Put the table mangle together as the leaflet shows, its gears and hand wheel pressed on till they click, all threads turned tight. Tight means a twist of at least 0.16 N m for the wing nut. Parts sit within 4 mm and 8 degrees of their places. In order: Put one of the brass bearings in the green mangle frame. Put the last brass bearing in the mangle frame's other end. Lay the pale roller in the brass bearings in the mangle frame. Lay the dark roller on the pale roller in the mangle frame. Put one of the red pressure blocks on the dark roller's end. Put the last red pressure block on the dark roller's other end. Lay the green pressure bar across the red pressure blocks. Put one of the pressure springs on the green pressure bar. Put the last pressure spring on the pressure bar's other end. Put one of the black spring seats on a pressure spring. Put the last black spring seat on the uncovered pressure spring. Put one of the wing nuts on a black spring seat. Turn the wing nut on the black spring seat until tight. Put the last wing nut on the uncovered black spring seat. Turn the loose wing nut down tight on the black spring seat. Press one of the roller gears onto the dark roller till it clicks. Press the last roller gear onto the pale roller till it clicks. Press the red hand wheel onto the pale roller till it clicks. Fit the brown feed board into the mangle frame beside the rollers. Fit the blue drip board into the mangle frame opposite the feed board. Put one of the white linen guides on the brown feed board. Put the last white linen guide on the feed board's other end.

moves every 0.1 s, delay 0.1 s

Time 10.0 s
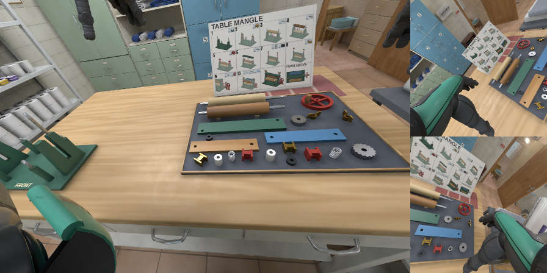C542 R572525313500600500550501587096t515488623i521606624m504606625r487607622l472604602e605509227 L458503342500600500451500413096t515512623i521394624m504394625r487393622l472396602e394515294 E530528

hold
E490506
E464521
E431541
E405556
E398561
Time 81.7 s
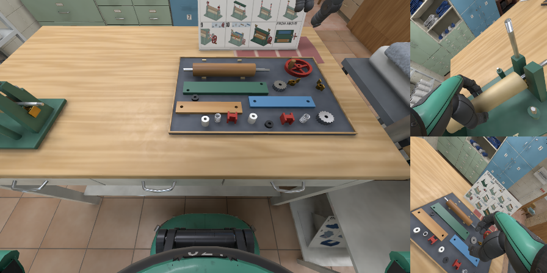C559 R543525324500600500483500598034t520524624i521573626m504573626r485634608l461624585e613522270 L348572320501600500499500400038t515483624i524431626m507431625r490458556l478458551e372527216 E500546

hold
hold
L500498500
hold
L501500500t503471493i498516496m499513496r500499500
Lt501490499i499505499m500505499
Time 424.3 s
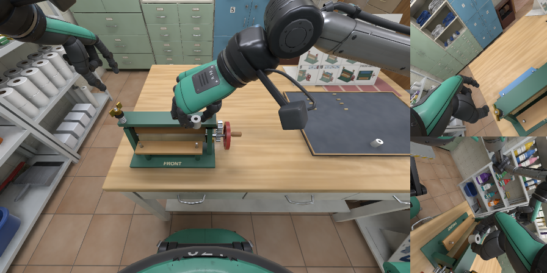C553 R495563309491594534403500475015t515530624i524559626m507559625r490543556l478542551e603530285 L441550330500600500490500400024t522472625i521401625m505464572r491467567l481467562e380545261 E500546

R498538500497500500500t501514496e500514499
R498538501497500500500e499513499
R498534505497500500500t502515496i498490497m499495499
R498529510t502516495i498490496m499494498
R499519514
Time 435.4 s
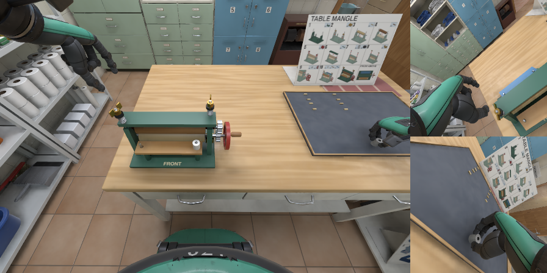C553 R658610328538593500500501600014t515532624i523561625m506561625r490540562l479539556e628530228 L439550330500600500491500400024t522472625i521401625m505464572r491467567l481467562e379544259 E500546

R494457499500499500500l500500498e500498485 L459499482500495500500
R483464499500496500500r500501497l500500498e499497486 L462498482500495500500
R472477498500494500500 L467498484500495500500e499432435
R464484498499492500500t501517494r500501498l500501498 L468499486500495500500
R457484499499491500500 L467499487500495499500
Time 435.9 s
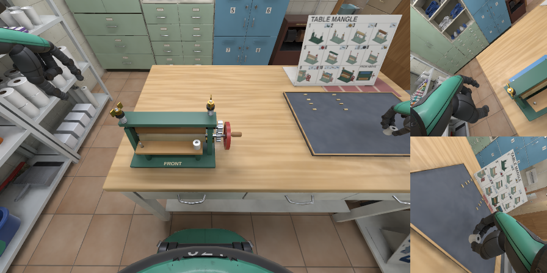C553 R651593328538592502495500600014t515532624i523561625m505561625r490541558l479540553e628528222 L421550322499600500500500400024t522472625i521401625m505464572r491467567l481467562e372519230 E500546

R449484499500489500500 L468499487500495499500
R446484499500488500500r500501499l500501499 L474499489500496500500
R447483498500488501500 L482499492
R447484499500488501500 L491500496500499500500
R447485499499488500500t501517495r499502499
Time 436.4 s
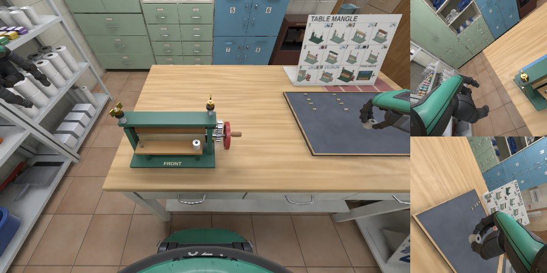C553 R626584327537592509475500597014t515532624i523561625m505561625r490542556l478541551e628526218 L407550316500600500507500400024t522472625i521401625m505464572r491467567l481467562e377507212 E500546

R447484499499489500500
R447484499500489501500
R447483498500488501500
R447483498500488501500
R447484499499488500500
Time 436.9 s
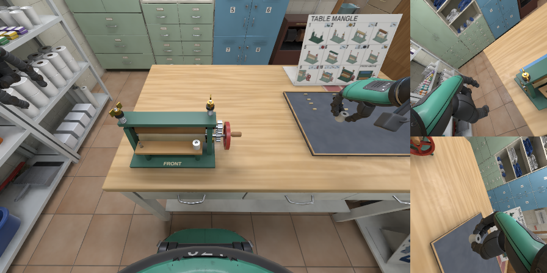C553 R597576327534593517456500590014t515532624i523561625m505561625r489543556l478542551e628526222 L406550316500600500508500400024t522472625i521401625m505464572r491467567l481467562e377507211 E500546

R447484499499488500500
R447484498500488500500
R447484498500489501500
R447484497500489501500
R447484497500488500500e494501539
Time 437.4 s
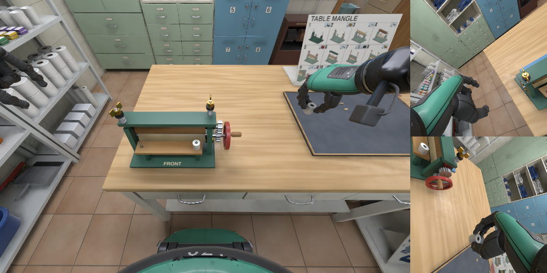C553 R569567327530593523438501578014t515532624i523561625m505561625r489543556l478542551e628529236 L406550316500600500508500400024t522472625i521401625m505464572r491467567l481467562e377507211 E500546

R447485495500488500500e490499541
R447485494500488500500e487498542
R447489493499488500500e484499543
R447489492500488500500e480497543
R447492490500488501500e477498541
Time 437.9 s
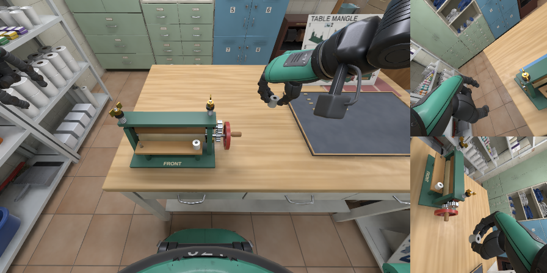C553 R541560325524593529422501563014t515532624i523561625m505561625r489543556l478542551e622529258 L406550316500600500508500400024t522472625i521401625m505464572r491467567l481467562e377507211 E500546

R446494489500488501500e473498541
R446495489500488500500e468497541
R446498489500488500500e467497538 L500500500
R446498488500488501500e463498535
R447500488500488501500e463497531
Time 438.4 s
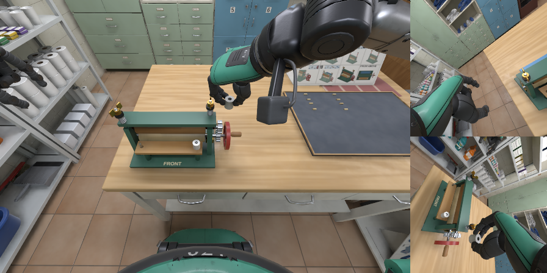C553 R512557320518593533410501545014t515532624i523561625m505561625r489543556l478542551e607527280 L406550316500600500508500400024t522472625i521401625m505464572r491467567l481467562e377507211 E500546

R447500488500488501500
R446499489500488500500
R446499489500488500500
R446499488500488501500
R447500488500488501500
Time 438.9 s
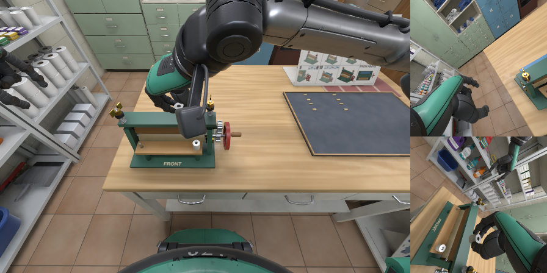C553 R483557314510593535403502524014t515532624i523561625m505561625r489543556l478542551e585526296 L406550316500600500508500400024t522472625i521401625m505464572r491467567l481467562e377507212 E500546

R448500489500488501500e456498512
R451499490500489501500e458496508
R457499491500491501500
R468499494500493501500
R479500496500495501500
